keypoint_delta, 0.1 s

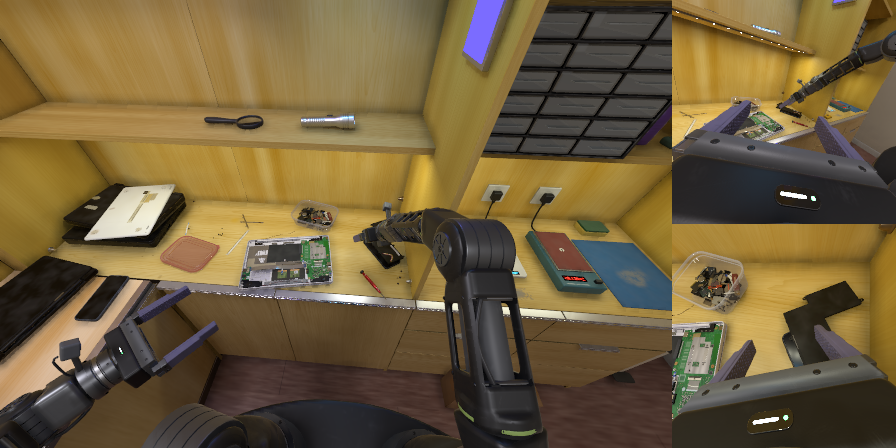R 128 715 669, -21 78 59, 96 4 29, 101. L -298 512 263, 67 7 74, 74 2 -67, 110. Camera 779, 0 70 72, 100 0 0

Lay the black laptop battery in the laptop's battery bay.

R523501507515501520522499491 L500500500500500500500500500
